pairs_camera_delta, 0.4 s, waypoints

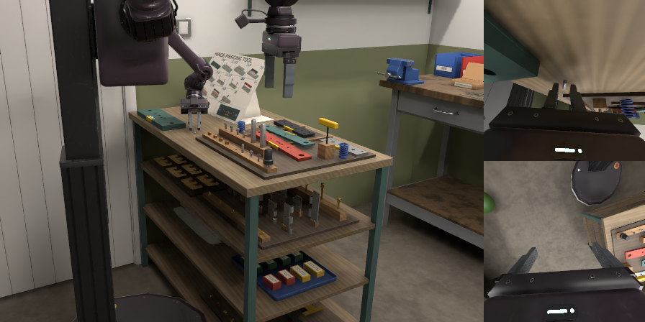R 82 -168 1113, -1 95 33, -28 -32 91, 110. L -190 -138 1983, 6 90 -44, 100 -2 9, 22. Base. Camera 1361, 1 -95 -33

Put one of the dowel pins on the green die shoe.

R: position x=+0 y=+0 z=+0 | L: position x=+1 y=+5 z=-2 rotation rx=-0.1 ry=+0.0 rz=+0.0 grip=-22 | base forward=+0 left=+0 turn_left=+0.0
